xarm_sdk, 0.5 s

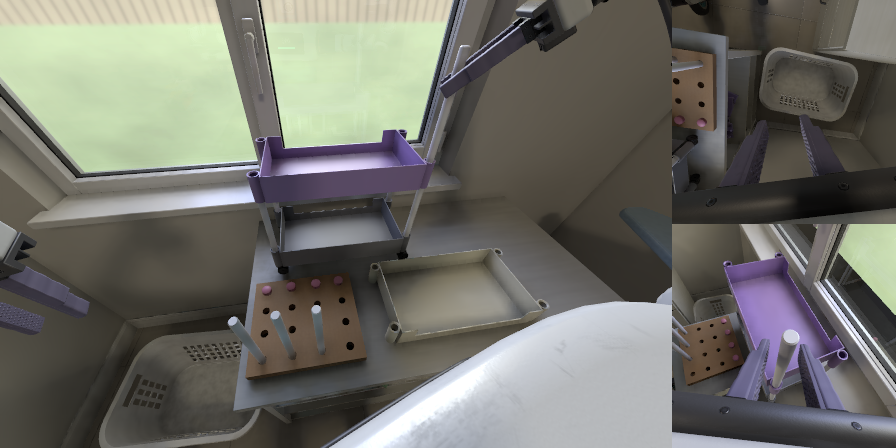R 489 -430 1269, 52 49 -70, 69 -73 0, 39. L 452 280 1044, 9 -2 -100, -1 100 -2, 44. Base. Head -25 44. Camera 144 -35 1372, 65 -31 -69, -42 -91 0
right.set_servo_cartesian([489.4, -429.9, 1268.7, 179.8, -45.3, 43.5])
right.set_gripper_position(262)
left.set_servo_cartesian([451.7, 280.2, 1044.3, -178.7, 5.0, -179.3])
left.set_gripper_position(290)
base.move(0.0, 0.0, 0.0)
head.move(-25.1, 43.9)

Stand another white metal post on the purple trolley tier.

right.set_servo_cartesian([462.1, -454.2, 1283.9, 179.8, -45.2, 43.5])
